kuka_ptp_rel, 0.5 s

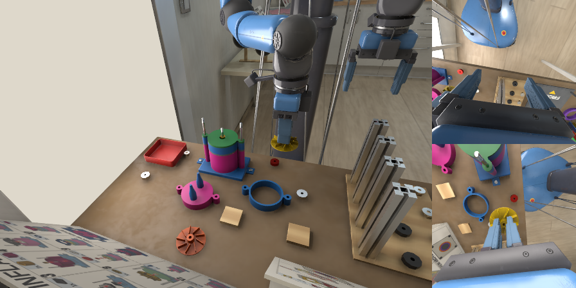R joints -36 -1 97 1 -96 -53, 361 -6 136, -1 1 -100, -100 1 1, 15. L joints -19 -35 137 0 -102 19, 212 171 213, 0 0 -100, 0 100 0, 94. Torso joints 822. Base. Camera 830 22 462, -73 -33 -60, -36 93 -8

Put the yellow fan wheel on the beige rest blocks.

R: PTP_REL {A1 -3.20, A2 5.05, A3 -23.60, A4 -0.01, A5 18.63, A6 2.79}
R: GRIP(12.1)
L: PTP_REL {A1 0.01, A2 -0.11, A3 0.05, A4 0.00, A5 0.09, A6 -0.01}
